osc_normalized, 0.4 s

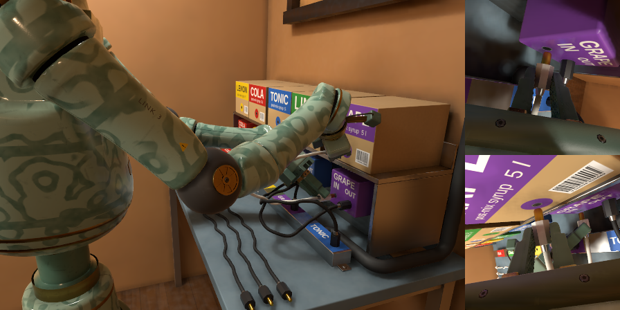R 620 -14 1039, 53 59 -61, 0 -71 -70, 20. L 620 21 906, 53 -59 -61, 1 -72 70, 20. Base. Camera 158 -663 1253, 29 91 -28, 95 -30 -1

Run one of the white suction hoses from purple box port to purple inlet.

[0.129, -0.004, 0.007, 0.000, 0.000, 0.000, 1.00, 0.124, 0.010, -0.003, 0.001, -0.008, 0.003, 1.00, -0.002, 0.001, 0.000]
